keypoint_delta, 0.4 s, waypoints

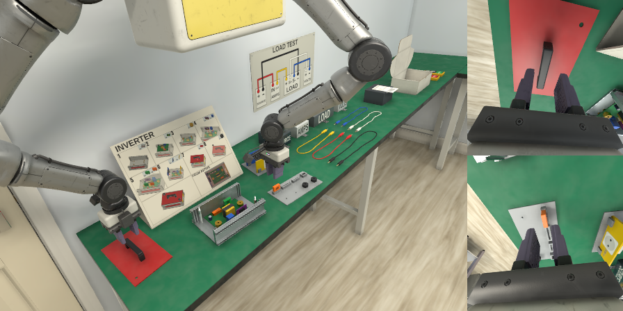R 84 599 858, 0 100 0, -61 0 80, 22. L -375 614 629, 1 100 -1, 68 0 73, 34. Base. Camera 694, -5 52 86, 100 10 0

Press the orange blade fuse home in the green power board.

R504513501501499501501499500 L499500500
